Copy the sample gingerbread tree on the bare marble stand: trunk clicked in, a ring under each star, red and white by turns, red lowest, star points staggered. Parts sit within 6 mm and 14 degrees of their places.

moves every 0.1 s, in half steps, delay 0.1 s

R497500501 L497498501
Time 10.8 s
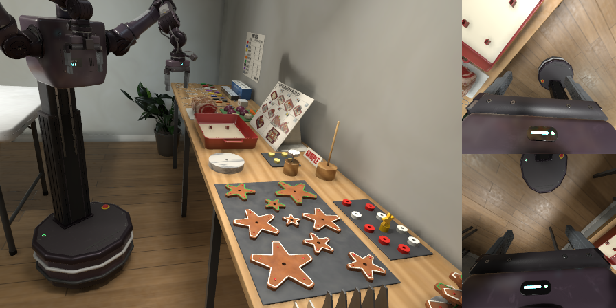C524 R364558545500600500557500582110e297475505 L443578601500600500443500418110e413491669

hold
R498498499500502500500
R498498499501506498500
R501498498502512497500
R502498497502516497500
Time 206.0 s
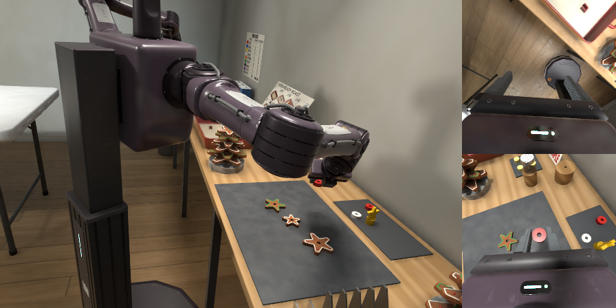C524 R574606465501571571600500499029e525540359 L435578592500600500572500431110e373491552

R426460573500486500500
R425458574500486500500
R426460573500486500500
R427460574502484501500
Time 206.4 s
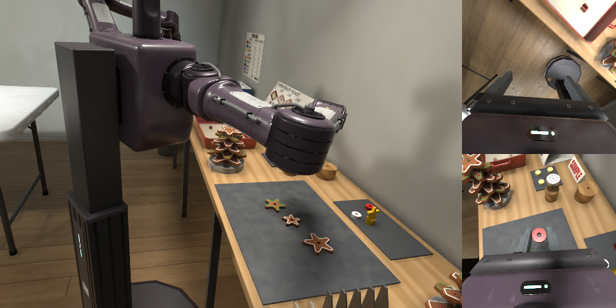C524 R558598481494571570600500509029e532540364 L435578592500600500572500431110e373491552

R426460573502484501500
R426460573500486500500
R426460573501488498500
R426460573502486501500
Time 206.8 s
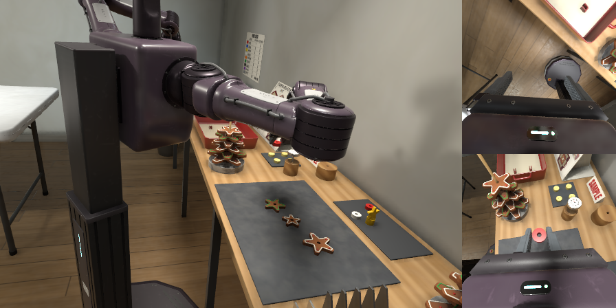C524 R543590498486571569598500520029e544537375 L435578592500600500572500431110e373491552

R427458571502486501500e551472581
R427460571500486500500e550466590
R427460571501486498500e544466595
R427460571500486500500e537464598
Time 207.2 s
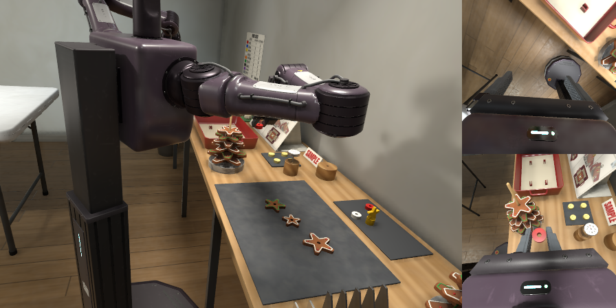C524 R527581515479571567595500530029e555531394 L435578592500600500572500431110e373491552

R427458571502486501500
R427460571502486501500
R431468564500488500500
R439480553500492500500
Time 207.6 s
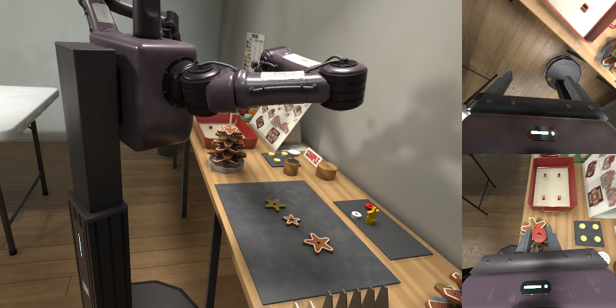C524 R512573531472571564592500540029e560523417 L435578592500600500572500431110e373491552

R458496537503496499500
R477512516
R492514502
R499508497
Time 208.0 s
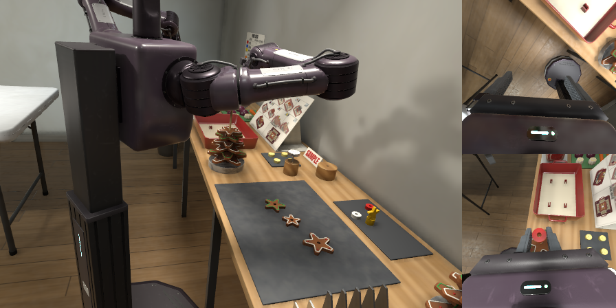C524 R506574537471571564591500542029e560523425 L435578592500600500572500431110e373491552

hold
hold
hold
hold
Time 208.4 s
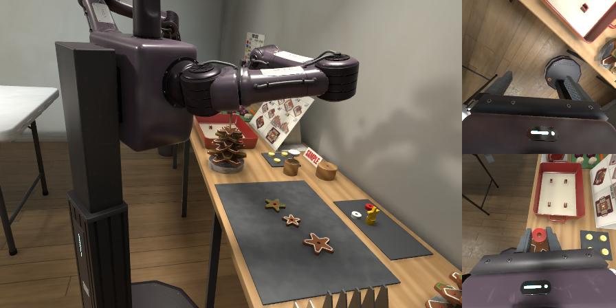C524 R506575537471571564591500542029e560523425 L435578592500600500572500431110e373491552

hold
R500498493
hold
hold
R502500497
